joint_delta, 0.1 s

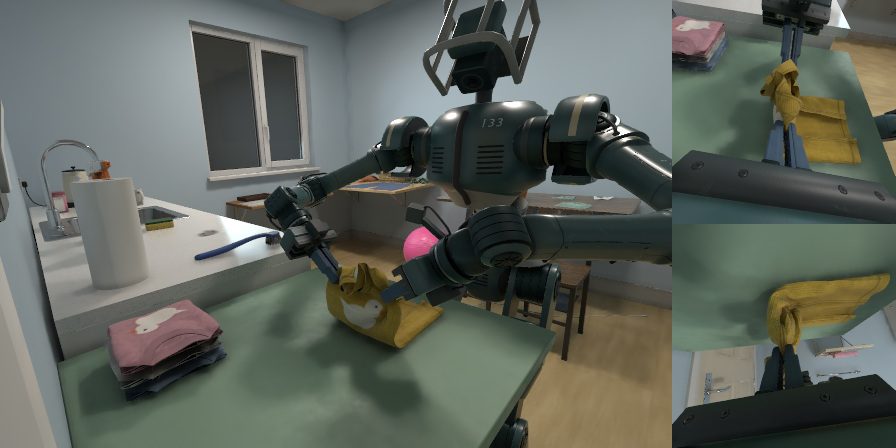R joints 58 42 -63 90 109 -62 -64, 494 -72 940, -1 78 -62, -99 -8 -8, 4. L joints 60 42 -67 92 -70 58 -62, 491 59 940, 1 -79 -61, -100 5 -8, 5. Torso joints 397. Base. Camera 897 369 1182, -66 -71 -23, -72 69 -5

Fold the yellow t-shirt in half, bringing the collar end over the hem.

R486516509539487507441496 L486517507539486491438495 B500500500
